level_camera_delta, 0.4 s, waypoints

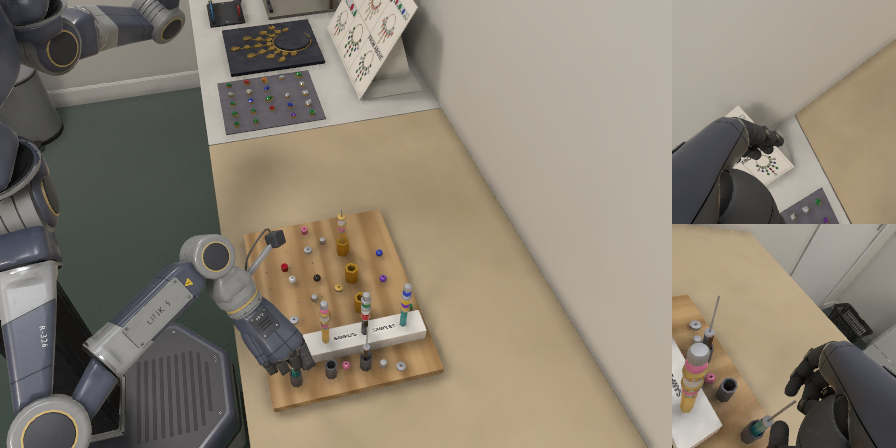R -85 851 470, 13 99 9, 69 -3 -73, 14, tips 17 26 107, 17 68 108, 6 43 74, -9 41 66, -22 39 59. L -157 557 1147, 0 100 0, -97 0 -23, 96, tips 15 12 123, 21 -106 124, 4 -106 125, -13 -107 122, -28 -104 102. Base. Camera 974, -1 74 67, 100 1 0

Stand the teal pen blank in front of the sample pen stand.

R500545502500500500500t500500500i500500500m500500499r500500500l500500500 L501500500 B500500500
